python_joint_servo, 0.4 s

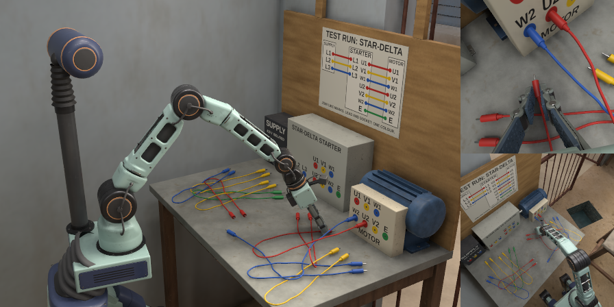R joints 1 33 -9 98 6 20 1, 671 -97 24, 48 -11 -87, -23 -97 -1, 13. Torso joints 214. Base. Camera -121 -1508 949, 29 87 -38, 95 -32 -1
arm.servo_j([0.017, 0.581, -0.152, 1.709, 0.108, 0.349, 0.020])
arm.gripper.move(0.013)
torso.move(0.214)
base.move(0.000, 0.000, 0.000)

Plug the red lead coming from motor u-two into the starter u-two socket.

arm.servo_j([0.005, 0.558, -0.158, 1.701, 0.102, 0.379, 0.027])
arm.gripper.move(0.000)
